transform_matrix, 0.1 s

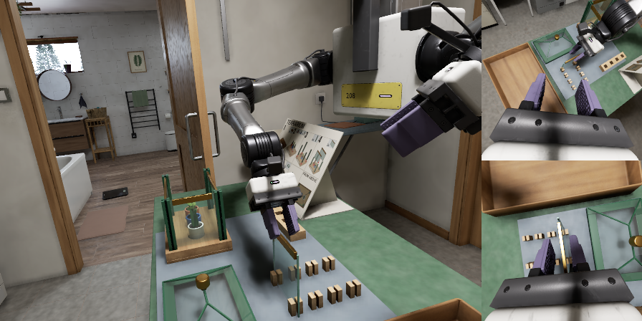R 539 192 166, 14 62 -77, 98 -20 2, 28. L 475 374 362, 50 -59 -64, -77 -64 -1, 53. Camera 827 622 450, -43 -87 -26, -88 46 -9
right matrix: 0.143 0.979 0.145 0.539 0.757 -0.203 0.621 0.192 0.638 0.021 -0.770 0.166; gripper: 0.028
left matrix: 0.408 -0.767 0.495 0.475 -0.496 -0.642 -0.585 0.374 0.767 -0.007 -0.642 0.362; gripper: 0.053

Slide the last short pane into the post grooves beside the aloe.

right matrix: 0.136 0.980 0.146 0.540 0.756 -0.199 0.624 0.199 0.640 0.026 -0.768 0.149
left matrix: 0.408 -0.766 0.496 0.475 -0.495 -0.642 -0.585 0.373 0.767 -0.006 -0.641 0.362
